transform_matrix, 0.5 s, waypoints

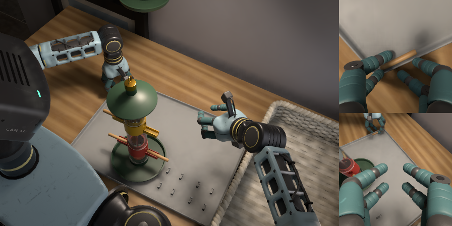R 462 -167 218, 36 70 -62, 89 -46 -1, 23, tips 18 -20 131, 19 20 131, -19 19 131, -19 -20 131. L 537 222 25, 2 1 -100, -91 42 -1, 31, tips 6 35 133, 19 -12 129, -19 -28 131, -19 11 129. Base. Camera -49 -356 970, 50 31 -81, 54 -84 1
right matrix: 0.289 0.888 0.358 0.462 0.543 -0.460 0.702 -0.167 0.788 -0.009 -0.615 0.218; gripper: 0.023; thumb: 0.018 -0.020 0.131; index: 0.019 0.020 0.131; middle: -0.019 0.019 0.131; ring: -0.019 -0.020 0.131
left matrix: -0.421 -0.907 0.021 0.537 -0.907 0.421 0.011 0.222 -0.019 -0.014 -1.000 0.025; gripper: 0.031; thumb: 0.006 0.035 0.133; index: 0.019 -0.012 0.129; middle: -0.019 -0.028 0.131; ring: -0.019 0.011 0.129
base: 0.000 0.000 0.000

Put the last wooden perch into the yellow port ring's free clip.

right matrix: 0.289 0.888 0.358 0.462 0.541 -0.460 0.704 -0.169 0.790 -0.010 -0.614 0.218
left matrix: -0.653 -0.757 0.003 0.536 -0.758 0.653 -0.001 0.225 -0.001 -0.003 -1.000 0.028; gripper: 0.001; thumb: 0.018 0.008 0.130; index: 0.019 -0.010 0.130; middle: -0.019 -0.009 0.129; ring: -0.019 0.008 0.130
